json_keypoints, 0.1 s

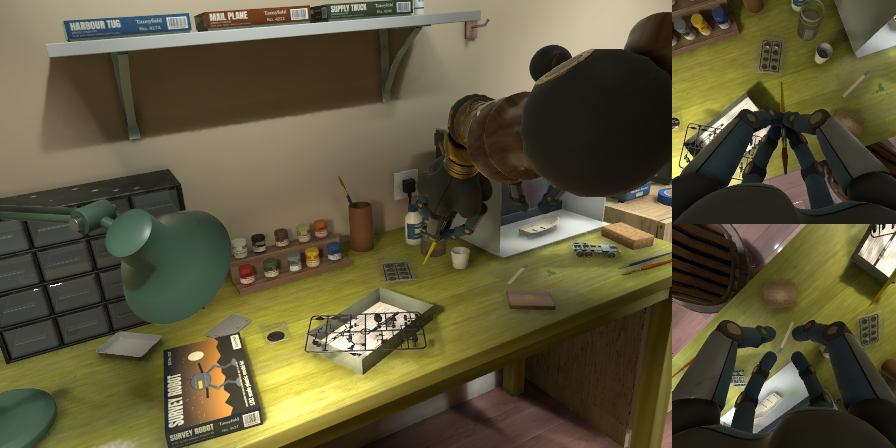R 507 -176 195, 4 22 -98, 84 -53 -9, 40, tips 0 -30 179, 30 0 179, 0 30 179, -30 0 179. L 656 4 189, 32 -44 -84, -25 -89 37, 1, tips 0 9 178, 11 -1 178, 0 -11 178, -10 -1 178. Camera 385 933 574, 45 -82 -35, -89 -45 -8
{"right": {"points": [502.4, -202.2, 312.5, 481.7, -160.2, 198.1, 532.1, -192.0, 192.9], "thumb": [0.0, -29.7, 178.9], "index": [29.6, -0.2, 178.8], "middle": [0.0, 29.8, 178.8], "ring": [-29.6, -0.1, 178.6]}, "left": {"points": [617.6, 56.4, 289.4, 653.0, -5.7, 192.4, 658.4, 13.2, 184.6], "thumb": [0.0, 9.3, 178.0], "index": [10.8, -0.6, 177.9], "middle": [-0.3, -11.4, 178.3], "ring": [-10.2, -0.6, 178.2]}}

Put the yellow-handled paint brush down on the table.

{"right": {"points": [478.8, -228.7, 317.1, 458.3, -191.9, 200.8, 509.1, -224.2, 197.3], "thumb": [0.0, -29.8, 178.9], "index": [29.7, -0.2, 178.8], "middle": [0.0, 30.1, 179.1], "ring": [-29.4, -0.4, 179.0]}, "left": {"points": [599.9, 45.7, 260.3, 642.0, -22.1, 170.2, 647.0, -4.7, 161.6], "thumb": [0.0, -14.7, 160.7], "index": [-24.2, 0.4, 149.9], "middle": [-0.2, 24.6, 149.4], "ring": [25.8, 0.3, 149.2]}}
